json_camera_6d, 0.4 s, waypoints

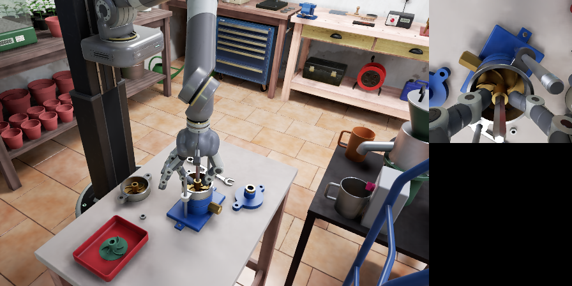R -49 103 884, -5 82 58, -100 -6 1, 20, tips 0 -23 175, 30 95 176, 0 20 177, -30 99 175. Camera 713, 5 -82 -58
{"arm": {"position": [-0.049, 0.103, 0.884], "rotation": [-0.041, 0.575, -0.817, -0.998, -0.061, 0.007], "gripper": 0.020, "thumb": [0.000, -0.023, 0.175], "index": [0.030, 0.095, 0.176], "middle": [0.000, 0.020, 0.177], "ring": [-0.030, 0.099, 0.175]}}

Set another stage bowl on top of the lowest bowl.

{"arm": {"position": [-0.046, 0.055, 0.851], "rotation": [-0.041, 0.574, -0.818, -0.998, -0.061, 0.007], "gripper": 0.025, "thumb": [0.000, -0.025, 0.175], "index": [0.030, 0.113, 0.167], "middle": [0.000, 0.023, 0.177], "ring": [-0.030, 0.119, 0.162]}}
